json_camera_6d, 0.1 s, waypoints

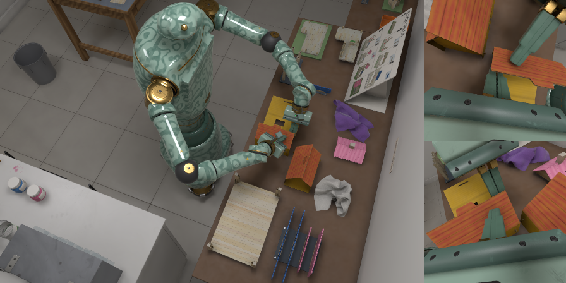R 307 -15 1572, 62 -31 72, 73 57 -38, 0. L 351 -31 1593, -12 83 55, -92 -30 25, 1. Base. Camera 1510, -9 -47 -88
{"right": {"position": [0.307, -0.015, 1.572], "rotation": [0.299, -0.758, -0.580, 0.728, 0.574, -0.375], "gripper": 0.000}, "left": {"position": [0.351, -0.031, 1.593], "rotation": [-0.372, 0.477, -0.796, -0.920, -0.301, 0.249], "gripper": 0.001}, "base": [0.000, 0.000, 0.000]}

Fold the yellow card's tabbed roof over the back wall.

{"right": {"position": [0.308, -0.014, 1.574], "rotation": [0.299, -0.757, -0.581, 0.729, 0.575, -0.373], "gripper": 0.000}, "left": {"position": [0.351, -0.029, 1.595], "rotation": [-0.370, 0.485, -0.792, -0.921, -0.299, 0.247], "gripper": 0.000}, "base": [0.000, -0.001, 0.000]}
